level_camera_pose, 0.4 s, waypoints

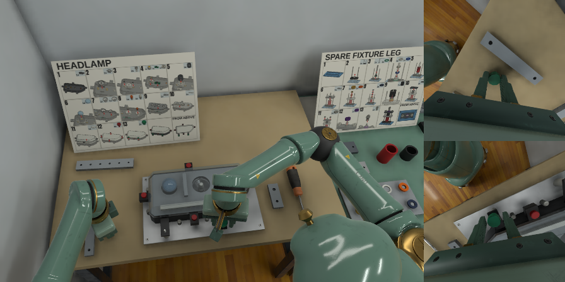R 63 839 314, 0 100 0, -100 0 8, 36. L -259 878 304, -1 100 -1, -54 0 84, 25. Base. Camera 902, 3 82 57, 100 -4 0
R516710329500600500400500508036 L435720326499600499446500584025 B500500500

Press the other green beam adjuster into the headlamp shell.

R517702330500600500400500508036 L439715326499600499446500584000 B500500501
